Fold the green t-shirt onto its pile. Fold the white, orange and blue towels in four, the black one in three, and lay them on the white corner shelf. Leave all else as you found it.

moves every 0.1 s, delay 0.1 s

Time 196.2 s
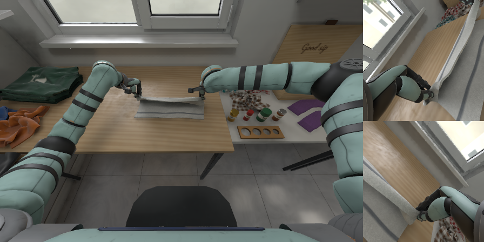C554 R525607363500600502504498600000t506531605i519538604m504546607e587541304 L444607367500600502459502409001t515473605i519458605m503460605e401588285 E500549

R500513479498500500500 L499513479498501500500
R500515480498500500500 L498515482498501501500
R500519486498500500500 L499519488498500501500
R500521493498500500500 L500522493498500501500
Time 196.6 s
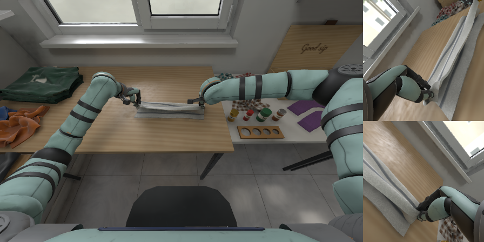C554 R524614354500600500504500600000t506531605i519538604m504546607e589543303 L443614359499600500458500409001t515473605i519458605m503460605e398593278 E500549

R501521499498500500500 L500521499
R501518502 L500517503499500500500
R500513503499500501500 L500513503
R500509503 L500509503499500501500
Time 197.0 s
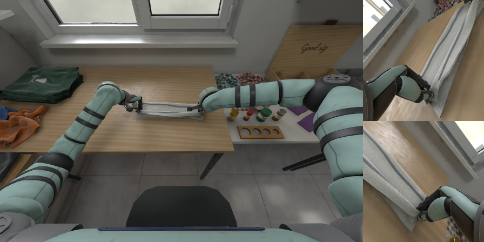C554 R524623353500600497504503600000t506531605i519538604m504546607e587550304 L443623358499600497458497409001t515473605i519458605m503460605e400597276 E500549

L500505501
hold
hold
hold
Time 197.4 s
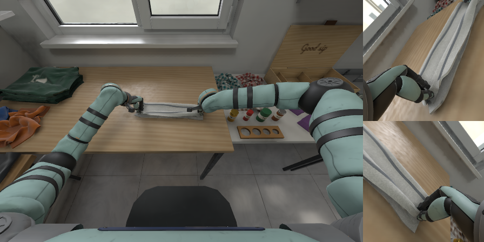C554 R524626354499600497504504600000t506531605i519538604m504546607e587551304 L443626359498600497458496409001t516473605i519458606m503461605e401597277 E500549

R501500499t508519494i498493497m500493497 L500499499t499481493i498511495m501502498
R501499498t507504498i499506501m500504499 L499498498t498494498i499498500m500491501
R501499497t506488499i500522502m500513499 L499498497t497509499i500482500m500482501
R500499497t506482500i500526501m500516499 L499498497t497515499i499479500m500479501
R500498497t505480499i499524498m500517498 Lt497517499i499479498m500482499
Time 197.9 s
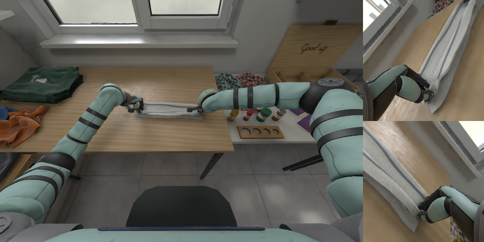C554 R524626353499600497504503600006t509530604i518545606m503551606e587551304 L443626358498600496458496409008t515473605i518452606m503453605e400597276 E500549

R500497497t502489500i499513498m500510499 L500497497t499509500i499484498m500483499
R500497497t500496500i499504500m500504500 Lt500503500i499489498m500487498
R500497496t499500500 L500497497m500493500
L499497497i500502501m500501501
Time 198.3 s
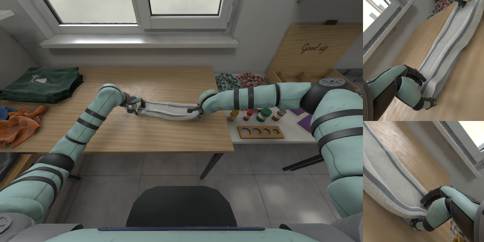C554 R524625352499600497504503600042t513512604i518567605m503566605e587551304 L443625358498600496458496409045t512488604i517430604m503431604e400597275 E500549

R500497497t500501500i500499500 Li501506501m500505501
R500497497 L500498497i501506501
R500498497 L500497497
R501498497e498496501 L499497497
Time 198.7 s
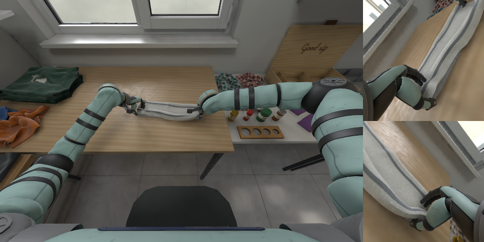C554 R524625351499600497504503600041t513513604i517566606m503566605e588551304 L442625357498600496458496409042t513488604i518433605m503433605e399597275 E500549

R501496497e499495501 L499496497
R500490497 L499490498
R501482498 L500482499
R503473499501498500500 L499472499501502499500
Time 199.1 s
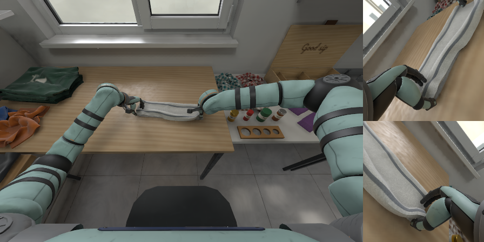C554 R524623350499600497504503600040t513513604i517566606m503566605e588548304 L442623356498600496458496409041t513488604i518434605m503434605e398596274 E500549

R506467500501496500500 L495467498501503499500
R515469502501494500500 L485469497501504499500e490488502
R523476503502493500500 L476475498502505499500
R524483503502494500500 L477484498502504499500
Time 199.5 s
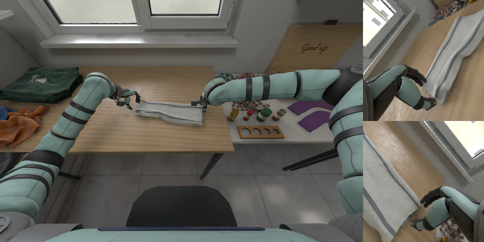C554 R527611351499600498498502600040t513513605i517566606m503566605e594541301 L438610356499600498454498411041t513488604i518434605m503434605e394591276 E500549

R518490502501496500500 L482490498501503500500
R510495501 L490494499
hold
L500499499
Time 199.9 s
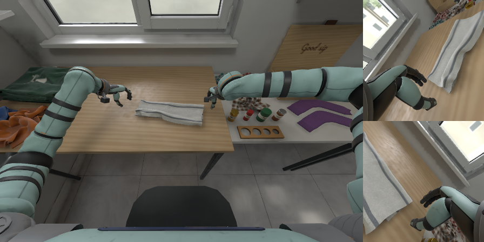C554 R535606353499600500492500600040t513513605i517566606m503566605e601538296 L430606356500600500450500414041t513488604i518434605m503434605e390588274 E500549

hold
R500499497t500503500i500497500m500497500
R496499493500501500500t500502500i500498500m500499500 L505499499500497500500
R491500489501503500500t500507499i500495499m500498499 L510501500500494500500
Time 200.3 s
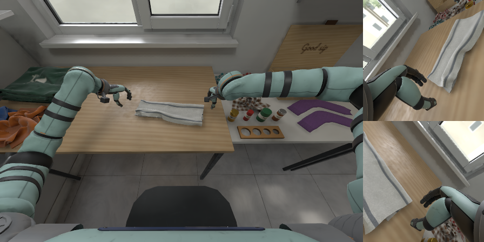C554 R535606352500600500492500600039t513513605i517565606m503565605e601538296 L430606355500600500450500414041t513488604i518434605m503434605e390588274 E500549

R485504484501506500500t500503500i500496500m500497500 L515505501500490500500
R481508480501508500500t500505500i500496500 L519508502500487500500
R482511481502508500500t500500501i500499500m500499500 L519510502501486500500
R485515483502508500500t500503500i500497500m500499500 L517513501501485500500
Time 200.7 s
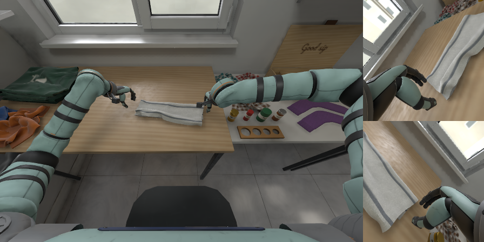C554 R529608346499600501500499600030t513518604i517560605m503562605e596540299 L436609356500600500463499407041t513488604i518434605m503434605e393590276 E500549

R487519486502507499500t500499500i500501500e482513510 L514516500500485500500
R489521489502505499500e482514509 L512517500500487500500
R493520493501503500500e486513506 L508515500500490500500
R497515496501502500500e493512503 L505512499500493500500
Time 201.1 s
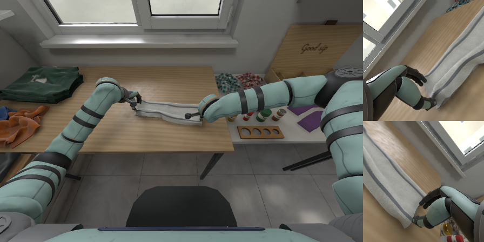C554 R522617340501600505511495599029t513519605i517560605m503561605e588545304 L443616357500600500484500401041t513488604i518434605m503434605e399596276 E500549

R499507498 L503505499
hold
hold
hold
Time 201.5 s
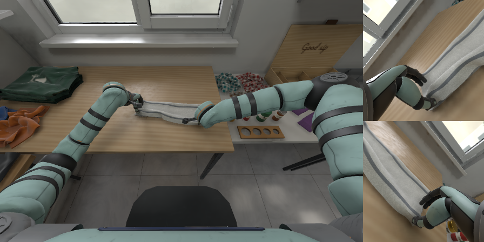C554 R521621339501600505512495599030t513518605i517561605m503561605e586548304 L444619357500600500491500400041t513488604i518434605m503434605e401597276 E500549

hold
L500499499
hold
hold
L500498499
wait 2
R500501498 L500500500
R499504498 L499503501
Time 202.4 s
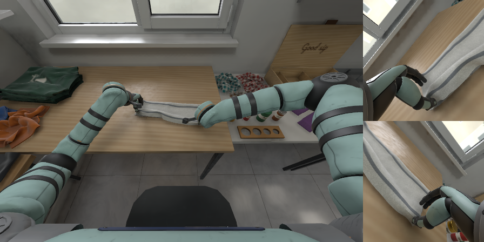C554 R521621339501600505512495599030t513518605i517561605m503561605e586548304 L444620357500600500490500400041t513488604i518434605m503434605e401597276 E500549

R498506499 L499505501
R498508499 L500507501
R499509499 L500508500
R500508499 L500507499
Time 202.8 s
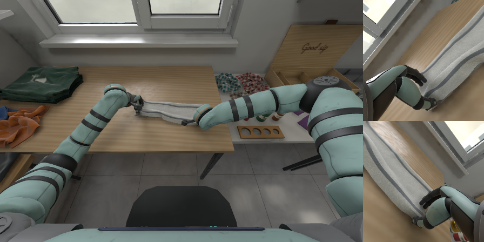C554 R521625339501600505512495599030t513518605i517561605m503561605e585551305 L443623358500600499490499400041t513488604i518434605m503434605e401598275 E500549

R500507499 L500506499
R500505499 L501504499
L501501499
hold
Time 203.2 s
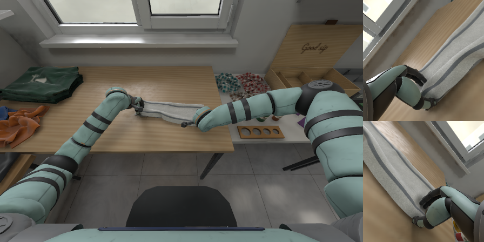C554 R520628340501600506512494599029t513518604i517560605m503561605e585553305 L443626358500600500490500400041t513488604i518434605m503434605e402599275 E500549

L500499500
Ri501500500
hold
Rt500505500i500496500m500496500 Lt500496500i500505500m500505500
hold
Ri500496500m500496500 Lt500496500
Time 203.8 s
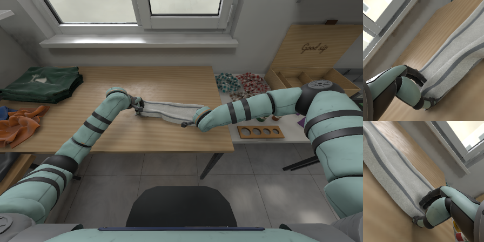C554 R520628340501600506512494599025t513520604i518558605m503559605e585553305 L443626358500600500490500400037t513486604i518437605m503436605e402599275 E500549

Rt500504500i500496500m500496500 Lt500496500i500504500m500505500
Rt500504500i500495500m500496500 Lt500496500i500504500
Rt500504500i500495500m500496500 Lt500496500i500504500m500505500
Rt500504500i500495500m500496500 Lt500496500i500504500m500505500
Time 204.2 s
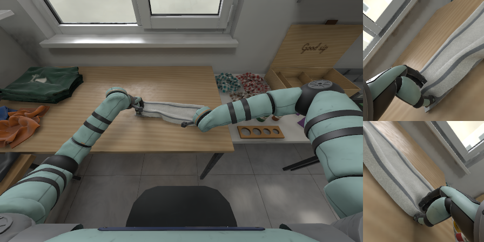C554 R520628340501600506512494599017t513525604i518555605m503554605e585553305 L443626358500600500490500400027t513481605i518442605m503442605e402599275 E500549

Rt500504500i500494500m500496500 Lt500496500i500504500m500505500
Rt500504500i500494500m500496500 Lt500495500i500504500m500505500
Rt500505500i500493499m500496500 Lt500495500i500504500m500505500
Rt500505500i500492499m500495500 Lt500495500i500504500m500505500
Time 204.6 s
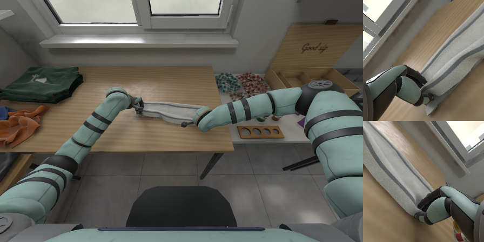C554 R520628340501600506512494599009t512529605i518551606m503550605e585553305 L443626358500600500490500400017t513477605i518446605m503447605e402599275 E500549

Rt500505500i500492499m500495500 Lt500495500i500504500m500505500
Rt500507500i500492499m500495500 Lt500495500i500504500m500505500
Rt500502499i500497499m500494500 Lt500495500i500505500m500505500
Rm500493499 Lt500494500i500505500m500505500
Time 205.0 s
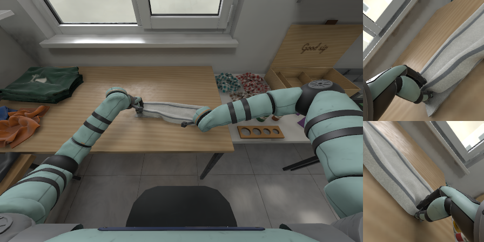C554 R520628340501600506512494599004t512530606i518546607m503546606e585553305 L443626358500600500490500400007t513472605i518451605m503453606e402599275 E500549

Rm500492499 Lt500494500i500505500m500506500
Rt501510498i499493498m501497498 Lt500492499i500506500m500506499
Rt502518495i499489496m501496497 Lt500496499i500507499m500507499
Rt503525491i498485494m501494496 Li500508498m500503498
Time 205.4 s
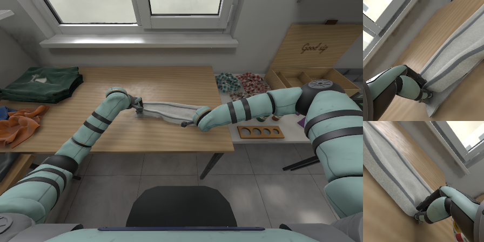C554 R520628340501600506512494599003t512528606i518543606m503543606e585553305 L443626358500600500490500400003t513471606i518454606m503456607e402599275 E500549

Rt503526490i498484493m501493496 Lt500488497i499506498m501504498
Rt502525490 Lt501480494i498509496m501506496
Rm500492496 Lt502473490i498513494m501509495
Lt503472489i498514494
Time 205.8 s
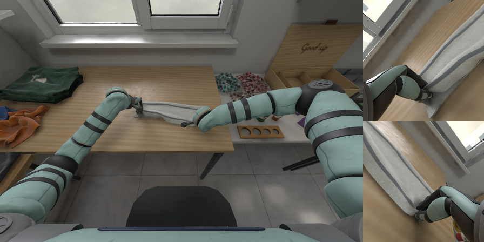C554 R520628340501600506512494599001t513529606i518543606m504543606e585553305 L443626359500600500490500400002t512472606i518457606m503457606e402599275 E500549

Lm501509495
Lt502472489m502510495
hold
hold
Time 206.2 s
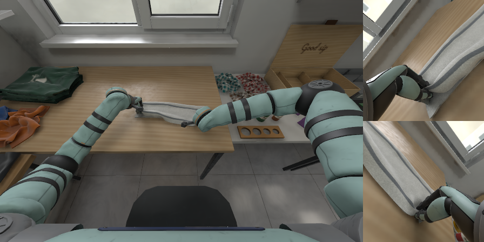C554 R520628340501600506512494599001t512529606i518543606m503543606e585553305 L443626359500600500490500400000t513471606i522459605m506458606e402599275 E500549

L501499500i494511495
hold
hold
hold
L500499500
hold
R501501500
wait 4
L501499500
hold
hold
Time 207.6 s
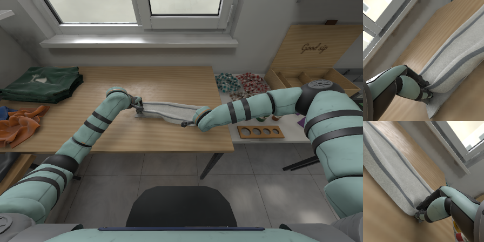C554 R520628340501600505512494599001t512529606i518543606m503543606e585553305 L444626359500600500490500400000t513471606i522460605m507458606e402599275 E500549

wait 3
L501499500
hold
hold
R501497502 L501496502
R502491505499500500500 L501492504
R502485509 L501489506
R502480512 L501487507
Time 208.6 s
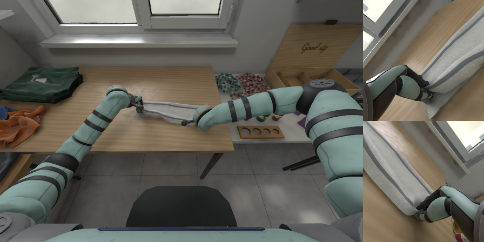C554 R521626341501600505512495599001t512530606i518543606m503543606e585552305 L444625360500600500490500400000t513471606i522460605m507458606e402598276 E500549

R503480514499499500500 L501486509
R503482516499498500500 L500487511
R503484519499499501500 L501488512
R503486521e497490501 L501490512
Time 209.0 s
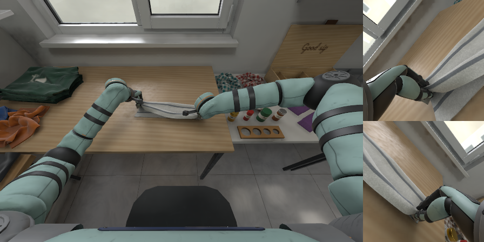C554 R522618347501600503511497599001t512530606i518543606m503543606e586547304 L444620365500600500490500400000t513471606i522460605m507458606e404595281 E500549

R503488521499499500500 L500491513
R502490521499499500500 L500491512
R502492522 L501493512
R503493522499500500500 L501494512
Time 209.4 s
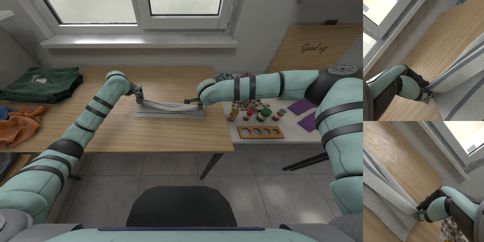C554 R523614357500600501510499599001t512529606i518543606m503543606e585544305 L444616371500600499490499400000t513471606i522460605m507458606e406592285 E500549

R503495518 L501495509
R502497512500499500500 L501496506
R501498505 L500497503
hold
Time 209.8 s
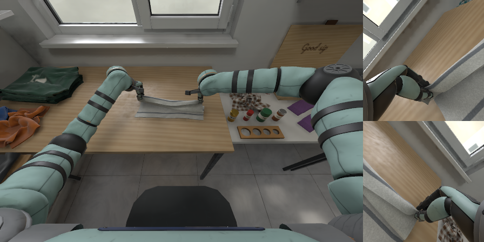C554 R524612366500600500509500600001t512529606i518543606m503543606e583544305 L444615375500600499490499400000t513471606i522460605m507458606e409590288 E500549

L500498498501499500500
hold
hold
hold
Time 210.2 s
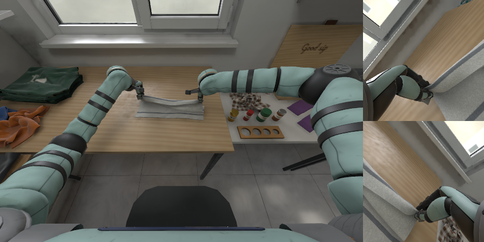C554 R524612366500600500509500600001t512529606i518543606m503543606e583544306 L444615375500600500491500400000t513471606i522460605m507458606e409590289 E500549

hold
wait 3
R501498505 L500498502
R502498511 L500498505
R503499517 L501499509
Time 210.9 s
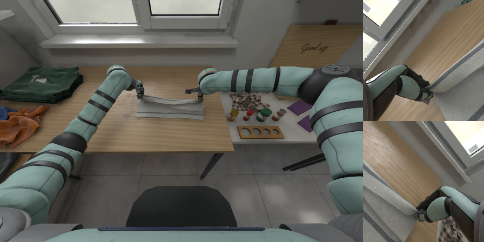C554 R524612368500600500509500600001t512529606i518543606m503543606e582544306 L444615377500600500491500400000t513471606i522460605m507458606e409589289 E500549

R503499523501500500500 L501500513501501500500
R504498525 L501500515
R504498525502500500500 L501501515501500500500
R503500524 L501502516502499500500
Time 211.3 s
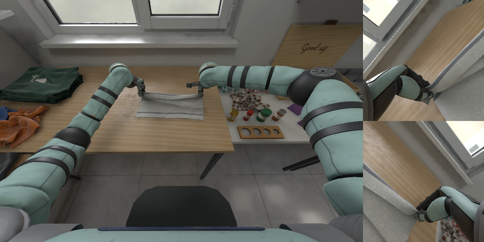C554 R525612378500600500509500600001t512529606i518543606m503543606e578547307 L444616383500600501490501400000t513471606i522460605m507458606e412587292 E500549

R504503523502500500500 L502503516
R504507522 L502505516
R503511520502500500500 L502506515502500500500
R503510516 L502506511
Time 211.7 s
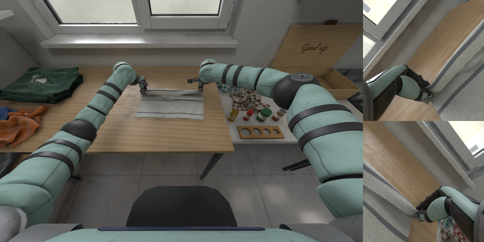C554 R527615389500600502509498600001t512529606i518543606m503543606e571551308 L445618391500600502491502400000t513471606i523459605m507458606e417583297 E500549

R502507510 L500504507
R501503504 L500500503
hold
R501498498
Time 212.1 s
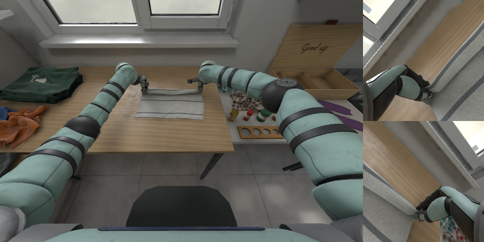C554 R527619393500600503509497600001t512530606i518543606m503543606e566555309 L445620394500600503491503400000t513471606i523459605m507458606e421581299 E500549

hold
hold
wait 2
R501498497
hold
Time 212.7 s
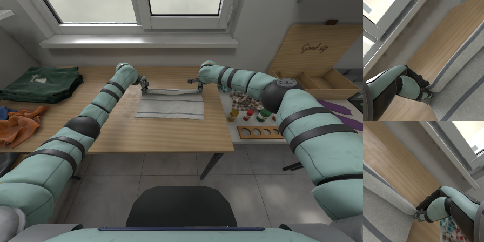C554 R527619393500600503509497600001t512530606i518543606m503543606e566555309 L445620394500600503491503400000t513471606i523459605m507458606e421581299 E500549

hold
hold
R501495496 L500496497
R500492493 L500493494
R500489489499500500500 L500491491499500500500
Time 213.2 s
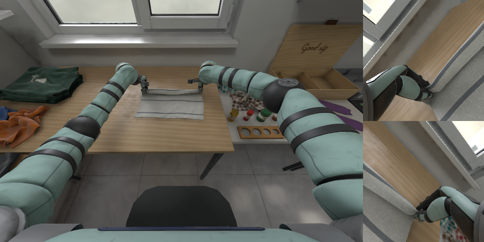C554 R527618393500600503509497600001t512530606i518543606m503543606e567555308 L445620394500600503491503400000t513471606i523459605m507458606e420581298 E500549

R500487485e510488500 L500490489
R499488481499500500500 L499490486499500501500
R499489478498500500500 L499492483498500501500
R499492476 L499494482
